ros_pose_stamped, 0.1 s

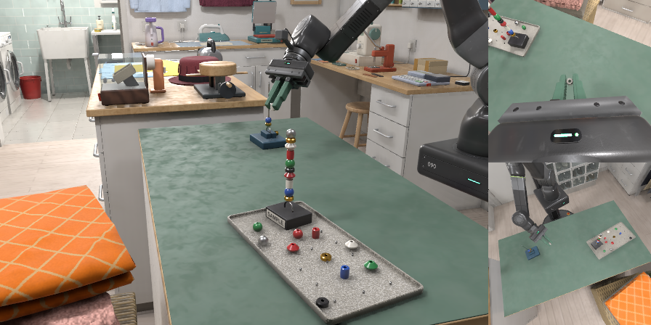R 560 -242 160, 64 28 -71, 39 -92 0, 12. Base. Camera 1128 736 407, -42 -84 -34, -89 45 0
pose: {position: {x: 0.5597, y: -0.2423, z: 0.1597}, orientation: {x: -0.907, y: -0.184, z: -0.371, w: 0.077}}
gripper: {position: 0.0121}
base: {forward: 0.0000, left: 0.0000, turn_left: 0.000}

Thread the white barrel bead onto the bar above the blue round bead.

pose: {position: {x: 0.5296, y: -0.2830, z: 0.1740}, orientation: {x: -0.918, y: -0.130, z: -0.372, w: 0.052}}
gripper: {position: 0.0000}
base: {forward: -0.0001, left: -0.0002, turn_left: 0.000}
